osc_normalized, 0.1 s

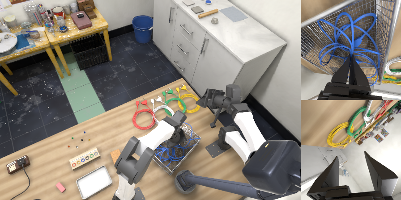R 283 -298 111, 84 14 -52, 16 86 48, 75. L 177 -28 41, -15 -31 -94, 97 -25 -8, 5. Camera -99 274 1039, 48 -30 -83, -50 -87 2

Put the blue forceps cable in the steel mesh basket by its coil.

[0.000, 0.000, 0.000, 0.000, 0.000, 0.000, -1.00, -0.003, 0.026, 0.002, 0.081, -0.015, -0.091, 0.93]
